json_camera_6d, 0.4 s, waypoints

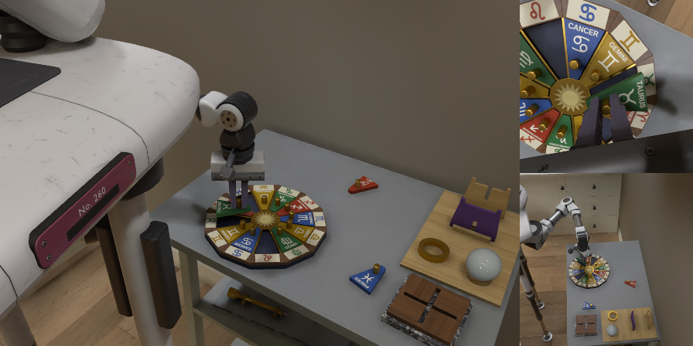R -46 64 1072, -1 82 57, -100 0 -2, 11. Base. Camera 1609, 1 -82 -57
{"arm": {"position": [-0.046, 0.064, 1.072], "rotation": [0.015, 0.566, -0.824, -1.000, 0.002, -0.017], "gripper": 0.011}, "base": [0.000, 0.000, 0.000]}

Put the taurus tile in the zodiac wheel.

{"arm": {"position": [-0.047, 0.085, 1.086], "rotation": [0.017, 0.567, -0.824, -1.000, 0.003, -0.018], "gripper": 0.000}, "base": [0.000, 0.000, 0.000]}
